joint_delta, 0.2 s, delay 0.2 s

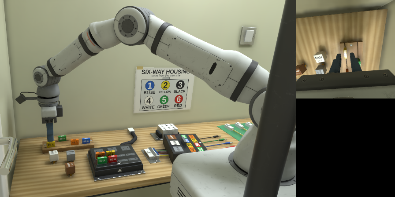R joints -46 63 63 0 55 -45, 544 496 60, -1 -1 -100, 100 1 -1, 24. Torso joints 548. Base. Camera -356 488 488, 89 -36 -30, -35 -93 7

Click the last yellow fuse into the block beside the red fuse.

R500519500500481500500 B500500500
